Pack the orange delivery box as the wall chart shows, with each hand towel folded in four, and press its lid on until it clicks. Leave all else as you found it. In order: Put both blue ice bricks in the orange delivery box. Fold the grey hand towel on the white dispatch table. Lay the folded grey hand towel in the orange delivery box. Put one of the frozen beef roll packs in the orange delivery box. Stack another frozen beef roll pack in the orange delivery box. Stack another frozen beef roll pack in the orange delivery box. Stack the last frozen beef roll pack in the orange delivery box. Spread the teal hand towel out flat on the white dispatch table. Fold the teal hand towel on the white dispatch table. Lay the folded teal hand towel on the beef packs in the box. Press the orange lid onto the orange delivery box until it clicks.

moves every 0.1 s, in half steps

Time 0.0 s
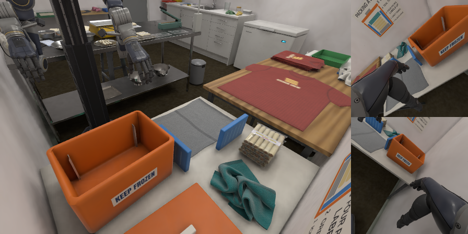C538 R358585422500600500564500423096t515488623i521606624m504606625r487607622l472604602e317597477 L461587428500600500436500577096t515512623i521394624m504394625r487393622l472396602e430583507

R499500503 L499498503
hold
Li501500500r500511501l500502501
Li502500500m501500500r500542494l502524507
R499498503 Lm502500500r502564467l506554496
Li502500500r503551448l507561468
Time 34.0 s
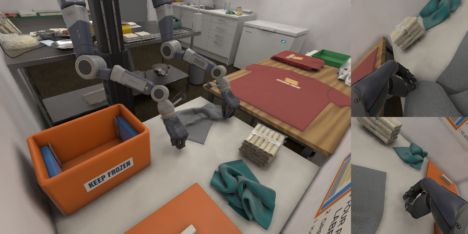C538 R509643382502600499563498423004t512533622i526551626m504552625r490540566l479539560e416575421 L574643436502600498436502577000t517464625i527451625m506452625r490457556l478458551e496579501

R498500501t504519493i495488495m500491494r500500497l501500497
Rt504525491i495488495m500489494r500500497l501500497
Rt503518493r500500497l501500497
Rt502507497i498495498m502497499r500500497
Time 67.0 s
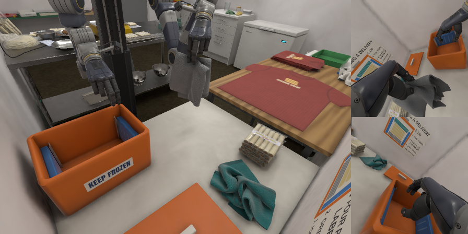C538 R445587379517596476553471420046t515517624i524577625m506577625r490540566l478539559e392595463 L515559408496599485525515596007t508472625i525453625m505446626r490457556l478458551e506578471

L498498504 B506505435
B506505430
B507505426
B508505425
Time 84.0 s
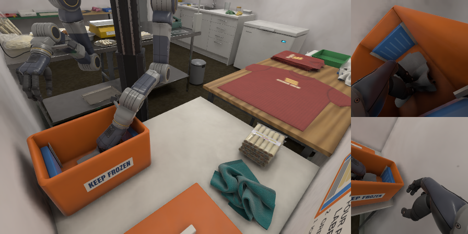C538 R386586383501596471501471404046t515517624i524577625m506577625r490540566l478539559e386595482 L443636362503600503575496566006t512473626i524455624m505450625r490457556l478458551e483591449

hold
L502504503
hold
hold
Lt506462485i495511494m500514492
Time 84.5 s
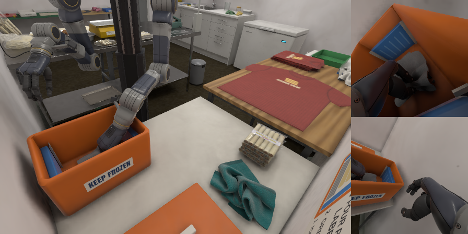C538 R386587383501596471501471404046t515517624i524577625m506577625r490540566l478539559e386595482 L444637362504600503575495566006t512473626i524455624m505450625r490457556l478458551e484591449

L502500503t505474492i498499500m501504497r500501502l500501501
L502496503t504496498i501482503m501485501r500501503l501502505
L501492502t503514499i501469501m501473501r500502508
L501482502t502518499i500470499m500477500r500502507l501502506
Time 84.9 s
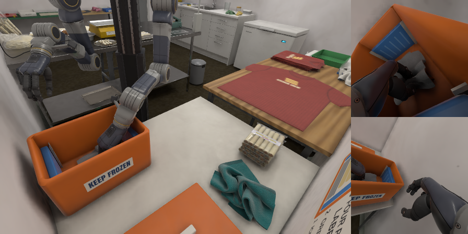C538 R386587383501596471501471404046t515517624i524577625m506577625r490540566l478539559e386595482 L444636362504600504575495566032t515478625i524431627m506430626r490459562l479460556e484591449

L498468501t501520499i498476497m500477498l500501504
L498446501498496501500t500508499i499490498m500490499r500501503
L498426501498492501500t500501500i500499500m500497500l500500502
L501406502500486500500
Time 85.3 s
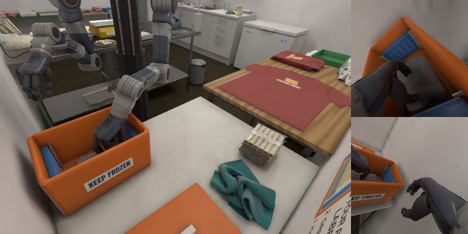C538 R386587383501596471501471404046t515517624i524577625m506577625r490540566l478539559e386595482 L444623362504600503572495569058t515490624i523416625m506417625r490460566l478461559e483591448

L501394502500482500500
L504392502500478500500t500499500e483488473
L509398503500474500500
L525414505500472500500
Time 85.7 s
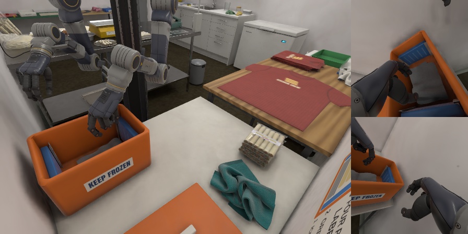C538 R386587383501596471501471404046t515517624i524577625m506577625r490540566l478539559e386595482 L445600362503600503559496581056t515488624i524418625m506418625r490460566l478461560e481588443

L545434507500472500500t500504500i500496500m500496500
L570458509500472500500t500513500i500488500m500487500
L590478510500472500500t500517501i500480500m500480500
L604492513500472500500t500517499m500480500
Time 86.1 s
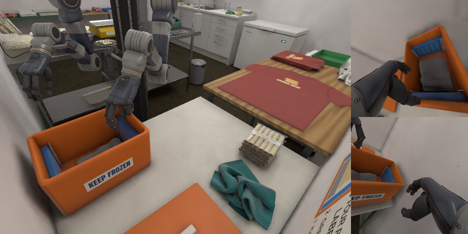C538 R386587383501596471501471404046t515517624i524577625m506577625r490540566l478539559e386595482 L462592364502600503540497592087t515503625i524401626m506402626r490460566l478461560e482588443

L608498516500472500500t500512498
L610500515500472500500t500507498i500496499
L609500513500472500500
L609500513500472500500
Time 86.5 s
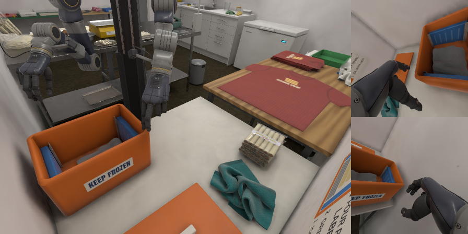C538 R386586383501596471501471404046t515517624i524577625m506577625r490540566l478539559e386595482 L486592367500600503519497598096t515512623i524396625m506394625r490460566l478461560e486590447

L610500515500474500500
L610498515500474500500
L610498515499472498500
L609500513499472498500
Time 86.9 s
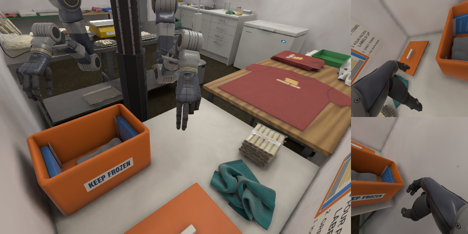C538 R386586383501596471501471404046t515517624i524577625m506577625r490540566l478539559e386595482 L510592370499600503498497600096t515512623i524395625m506393625r490460566l478461560e490590448

L607500514499472498500
L607502514500472500500
L607506514500472500500
L607512514499472498500
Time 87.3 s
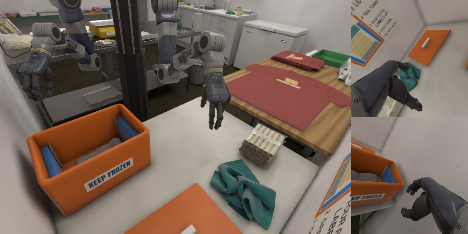C538 R386586383501596471501471404046t515517624i524577625m506577625r490540566l478539559e386595482 L534593372498600502477497597096t515512623i524395625m506393625r490460566l478461560e495589445

L605518515501472497500
L602526514499472498500
L601532513499472498500
L601536513499472498500
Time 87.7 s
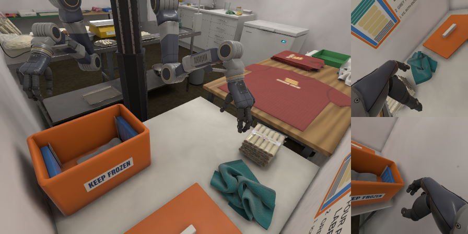C538 R386586383501596471501471404046t515517624i524577625m506577625r490540566l478539559e386595482 L558600375499600502456497590096t515512623i524395625m506393625r490460566l478461560e500587443

L601536513499472498500
L600536514499472498500
L600534514499472498500
L599534512499472498500
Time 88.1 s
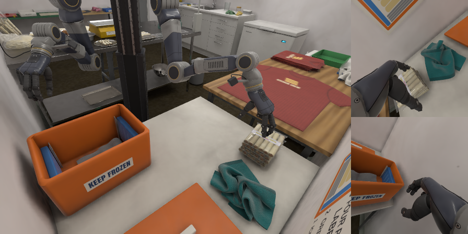C538 R386586383501596471501471404046t515517624i524577625m506577625r490540566l478539559e386595482 L580608378498600502438497579096t515512623i524395625m506393625r490460566l478461560e507584440

L591532512499474498500
L576526510499478498500
L559520507499482498500
L538512504501488497500
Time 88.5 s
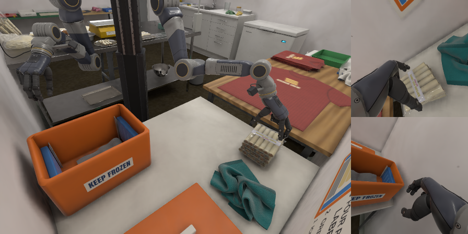C538 R387586383501596471501471404046t515517624i524577625m506577625r490540566l478539559e386595482 L597614379498600501427497568096t515512623i524395625m506393625r490460566l478461560e514579436

L519504504501494497500
L507500503
hold
L497498502499500498500
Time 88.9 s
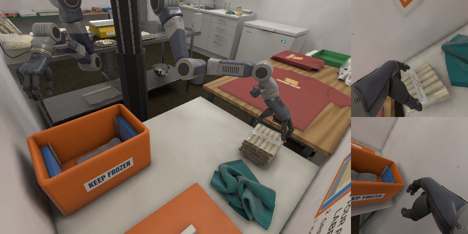C538 R386586383501596471501471404046t515517624i524577625m506577625r490540566l478539559e386595482 L598615379499600501426498567096t515512623i524395625m506393625r490460566l478461560e516578436

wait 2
L498496501
hold
L497496499
L496494501
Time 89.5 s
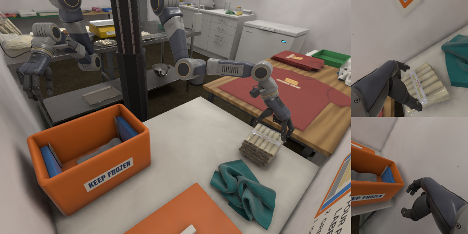C538 R387586383501596471501471404046t515517624i524577625m506577625r490540566l478539559e386595482 L598615379499600501426499567096t515512623i524395625m506393625r490460566l478461560e515579436

hold
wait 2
Lt500501500i500497499
Lt500507498i499491496m500496498r500500506l501500501
Lt500514493i498485492m499487493r498490529l501500515
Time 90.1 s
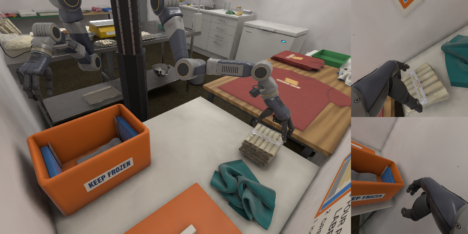C538 R387586383501596471501471404046t515517624i524577625m506577625r490540566l478539559e386595482 L598614379499600501426499567096t515516622i523391623m506391624r490461570l479461561e515579436

Lt502520487i498481487m498484489r496456547l497479540
Lt502518486i498481485m498485488r494419534l492437538
Lt499510491i499488488r496426512l489417508
Lt498504495m499492493r502451491l491436485
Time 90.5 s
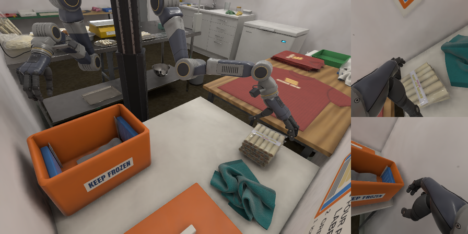C538 R387586383501596471501471404046t515517624i524577625m506577625r490540566l478539559e386595482 L598614379499600501426499567096t516536608i521371608m504374612r484383611l470392598e515579436

Lt499501498l498470480
Lr503491495
L498502501t500501499l502497496
L497510499
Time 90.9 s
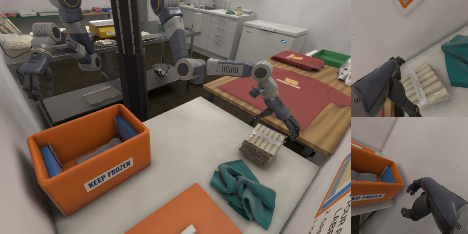C538 R386586383501596471501471404046t515517624i524577625m506577625r490540566l478539559e386595482 L598615379499600501426499567096t515536607i521370607m504370608r488370605l470376584e515579436

L496524501
L493538500
L492546498
L494544499
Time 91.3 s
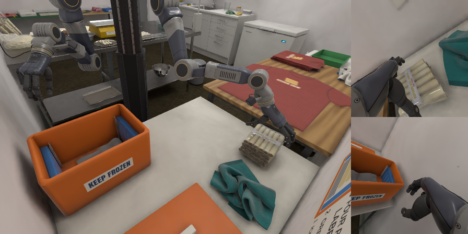C538 R387586383501596471501471404046t515517624i524577625m506577625r490540566l478539559e386595482 L597624378499600501426498567096t515536606i521370607m504370608r488369605l470377586e514580437

L498534501
L498520501
L498510501
hold
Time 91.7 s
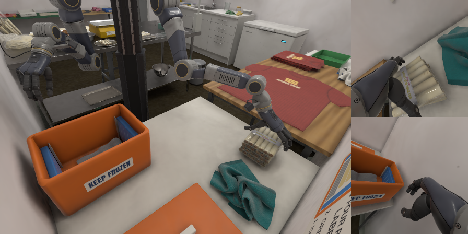C538 R387586383501596471501471404046t515517624i524577625m506577625r490540566l478539559e386595482 L597628378499600501426498567096t515536606i521370607m504370608r488369605l470377586e514580438

hold
Lt500496504i500504504m500504504r500504504l501505505
Lt500489509i500512510m500512510r500512510l502512511
Lt500488509i500512510r500512510l501512511
Lt500490507i500513509m500512509r500513509l500505504
